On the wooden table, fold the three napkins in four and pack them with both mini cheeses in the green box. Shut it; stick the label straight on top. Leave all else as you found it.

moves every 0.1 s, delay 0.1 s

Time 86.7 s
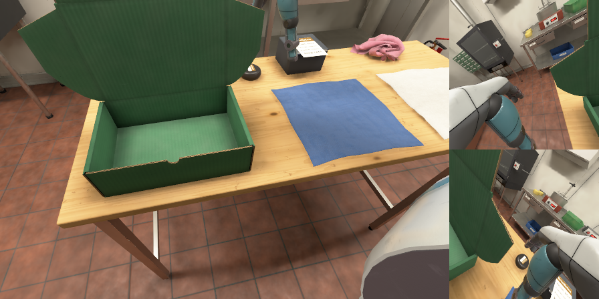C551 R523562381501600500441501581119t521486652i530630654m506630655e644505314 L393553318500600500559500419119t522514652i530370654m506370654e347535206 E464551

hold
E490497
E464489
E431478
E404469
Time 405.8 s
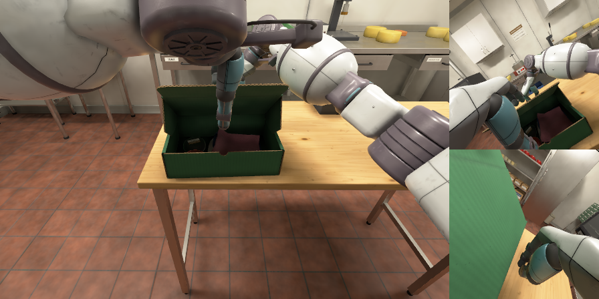C537 R499588413500600500400500500000t521550652i530565655m506563654e578558324 L495545347500594534500534406093t521499653i530385655m506385654e381521309 E500537

hold
hold
hold
Rt501502499i500497499
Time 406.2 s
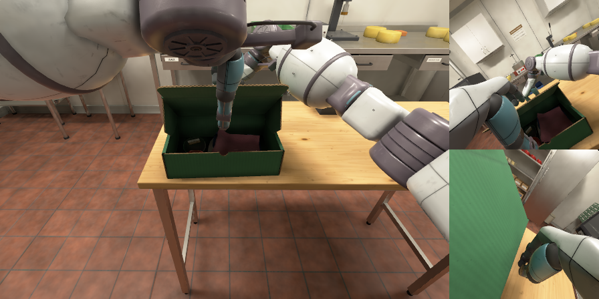C537 R499591413500600500400500500000t521550653i530565655m506564654e579559324 L495546348500594534500534406093t521499653i530385655m506385654e381521309 E500537

L500498501
R501500499 L499493502499500500500e499494498
R500500498i500498499 L499488504498500500500e501491498
R500500497 L499483507497500500500e500490498
R500500496 L499482510496500500500
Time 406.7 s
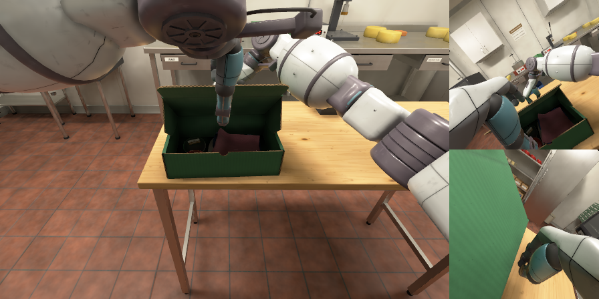C537 R499591413500600500400500500000t521550653i530565655m506564654e580559324 L495543348500595533501533405093t521499653i530385655m506385654e381519309 E500537

R500500496 L498483512496500500500
R500500496 L499486514496500500500
R500500496 L500487515497500500500
R500500496 L500489516497500500500
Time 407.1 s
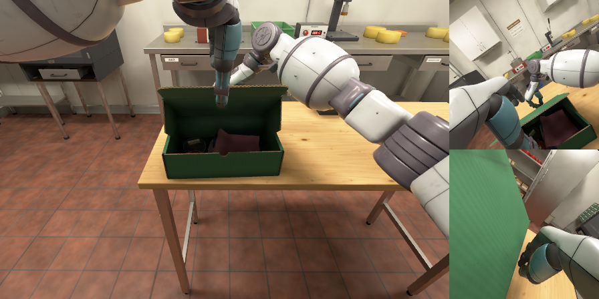C537 R499591411500600500400500500000t521550653i530565654m506564654e581560323 L494536353500596527500527404093t521499653i530385655m506385654e382517309 E500537

R500500496 L500492518497500500500
R500500496 L500494517497500500500
L500497514498500500500e502496500
R500500499 L500498509e500496499
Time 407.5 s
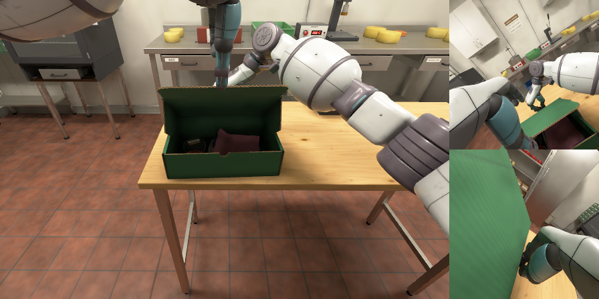C537 R499591409500600500400500500000t521550653i530565654m506564654e583561323 L494533360500598521500521402093t521499653i530385655m506385654e384516310 E500537

R500500499 L499500505e499501500
L500501503
L500504503
L500505504
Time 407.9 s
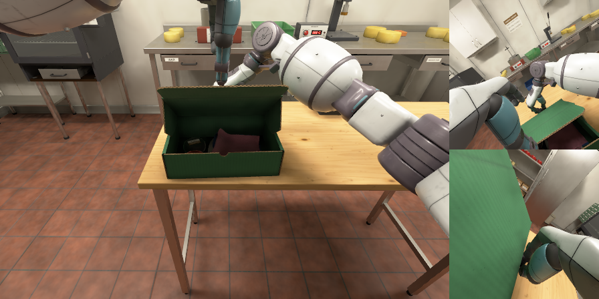C537 R499591409500600500400500500000t521550653i530565654m506564654e583561323 L494533363500598521500521402093t521499653i530385655m506385654e384516310 E500537

L500505504
L500505502
L500506500
L500507498501500500500
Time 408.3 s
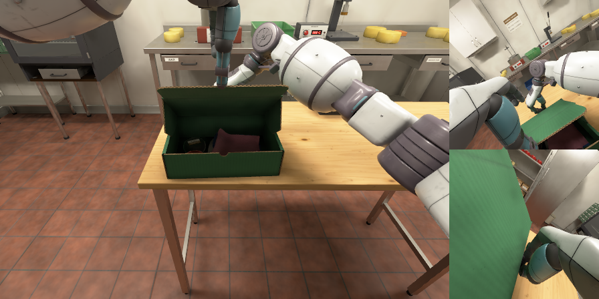C537 R499591409500600500400500500000t521550653i530565654m506564654e583561323 L494535364500598521500521402093t521499653i530385655m506385654e384517310 E500537

L500509496502500500500t501500500
L500510495502500500500
L500510495502500500500
L500510495503500500500
